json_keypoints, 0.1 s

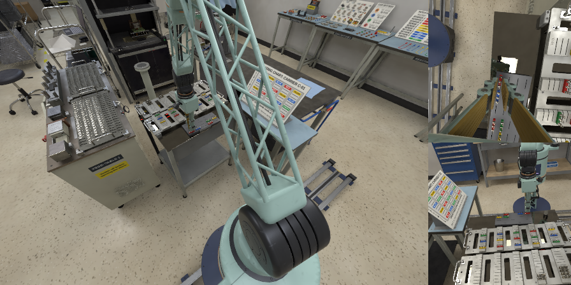R 731 -122 65, 0 0 -100, 100 1 0, 13. Camera 42 167 795, 53 -36 -77, -56 -83 0
{"arm": {"points": [731.2, -121.8, 185.3, 715.0, -122.2, 65.3, 747.6, -121.9, 65.3]}}

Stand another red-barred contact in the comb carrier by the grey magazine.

{"arm": {"points": [732.0, -122.3, 172.3, 715.8, -122.6, 52.3, 748.4, -122.6, 52.3]}}
